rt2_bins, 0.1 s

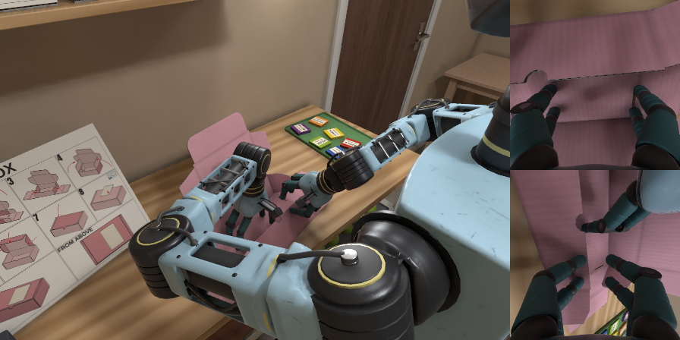R 422 -76 62, 62 8 -78, 78 9 62, 26, tips 19 -19 130, 19 23 131, -19 23 131, -19 -25 131. L 451 44 15, 1 0 -100, -8 100 0, 105, tips 18 61 131, 19 -60 131, -19 -61 131, -19 61 131. Base. Camera 7 426 659, 59 -52 -61, -66 -75 1

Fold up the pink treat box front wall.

0 127 128 130 127 131 129 121 128 126 128 128 129 128 128 129 128 128 128 128 128 128 128 128 128 128 9 128 128 128 128 128 128 128 128 128 128 128 128 128 128 128
